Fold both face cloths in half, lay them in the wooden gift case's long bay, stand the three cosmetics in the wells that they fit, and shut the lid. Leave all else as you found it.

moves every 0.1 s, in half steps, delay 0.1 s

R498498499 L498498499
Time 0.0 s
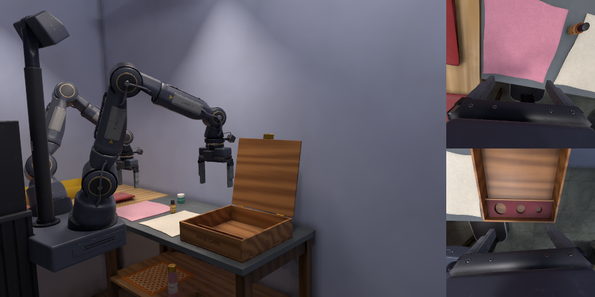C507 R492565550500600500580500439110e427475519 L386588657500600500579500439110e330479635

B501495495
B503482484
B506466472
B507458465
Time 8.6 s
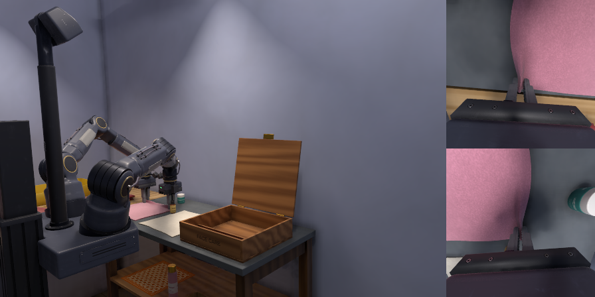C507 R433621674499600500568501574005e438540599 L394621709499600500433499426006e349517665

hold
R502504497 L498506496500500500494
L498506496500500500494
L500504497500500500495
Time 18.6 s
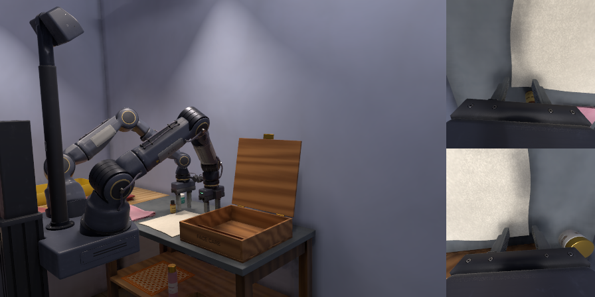C507 R486617621500600500572500570048e473511559 L451617656500600500428500430048e393508636

L498504499
hold
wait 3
R497500500 L497498500
L494500501
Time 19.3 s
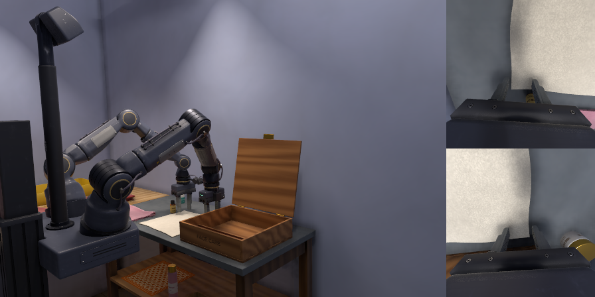C507 R486619621500600500572500570048e474513559 L451619656500600500428500430048e394510636

hold
hold
L500498500
hold
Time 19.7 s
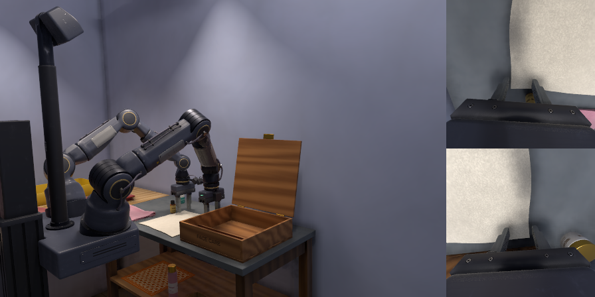C507 R486619621500600500572500570048e474513559 L451619657500600500428500430048e394510636

R504504495 L496504505
R508510493 L494510508
R506512495 L495514506
R501510498 L496510502
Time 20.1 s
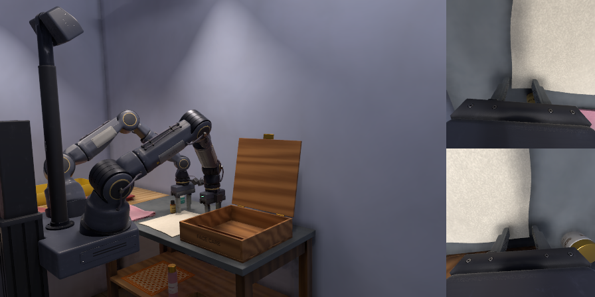C507 R487620620500600500572500570048e475514559 L450620658500600500428500430048e394511637

L497506500498500499500
R500504500
hold
hold
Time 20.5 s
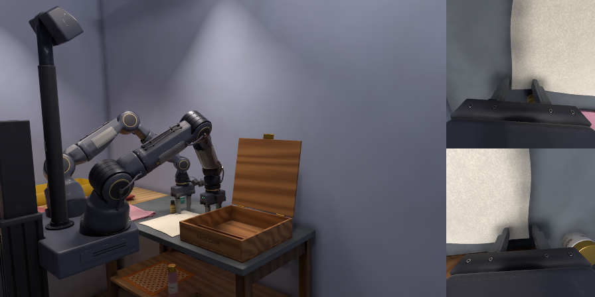C507 R487621620500600500572500570048e475514559 L450621658500600499428500430048e394512638

hold
R498504499500500500460 L498504499502500501460
R498504499500500500460 L498504499502500501460
R500504500501500498460 L497502500500500500460
L500502503501500498490
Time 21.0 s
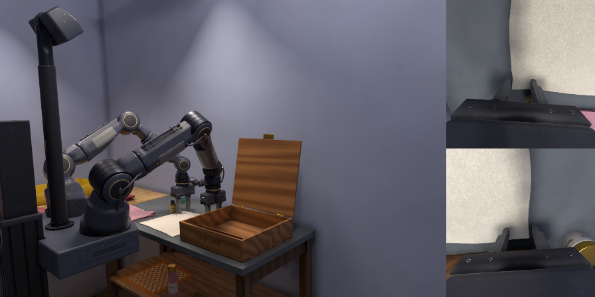C507 R487621620499600500572501570047e475515559 L450621657499600499428498430034e394512638

R502502501501500498460 L502504504501500498490
L502502504501500498494
L500502503501500498495
L500502503502500497495
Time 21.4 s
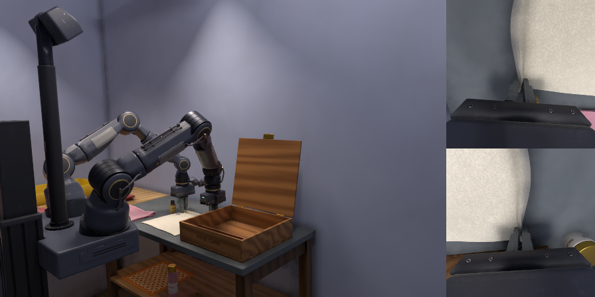C507 R487621620499600499572501570004e475515559 L450621658499600499429498430009e394512638

L500502503503500500495
L500504503503500500500
L500504500
hold
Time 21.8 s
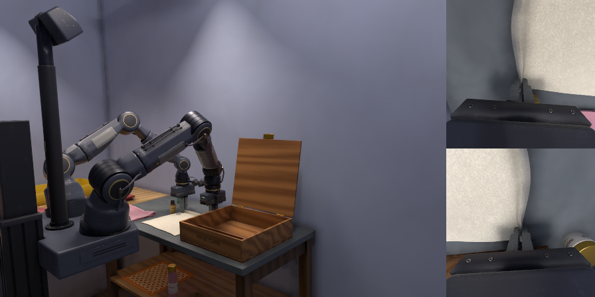C507 R487621620499600499572501570004e475515559 L450621658499600499429499430005e394512638

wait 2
R498492499 L498490499
R494476495502500497500 L494474495
R485448486505498496500 L484448485502500497500
R474426475506498495500 L474428475505500494500
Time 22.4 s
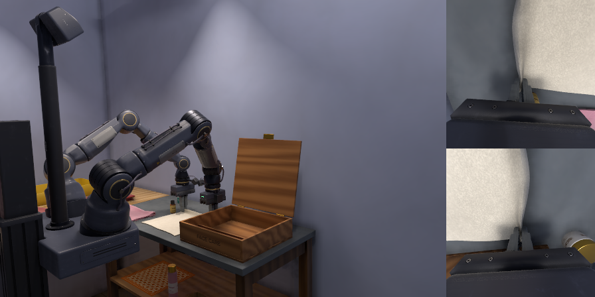C507 R486619620500600500572500570004e475513558 L450619658500600500429500430005e393510637

R458424460511500489500 L459424461513500487500
R446434448516500482500 L446434448518500483500
R438458437521500476500 L435458437522502479500e446414423
R435482434522500474500 L432482434523502477500e463430411
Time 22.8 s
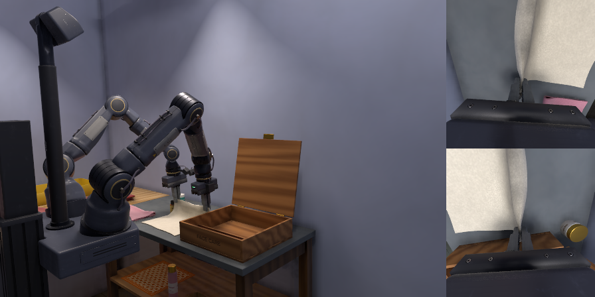C507 R479605612508599509571488570004e467496548 L442605650508599508429511430005e382493629

R446502448519500482500 L446502448519500482500
R461512465513500487500 L463512463514500488500
R472518474509500492500 L472518474510500490500
R472516474510500490500 L472518474510500490500
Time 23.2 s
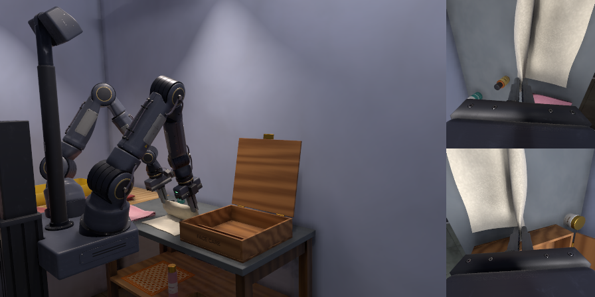C507 R468604602523595522568468567004e454484544 L431604639522595521431531434005e378482612

R472516471509502489500e450486535 L471516472510500490500
R474522472507502491500e485502526 L474522475510500490500
R477528477507500491500e533522513 L476528479510500490500
R480530480510500490500e561536507 L478530480510500490500
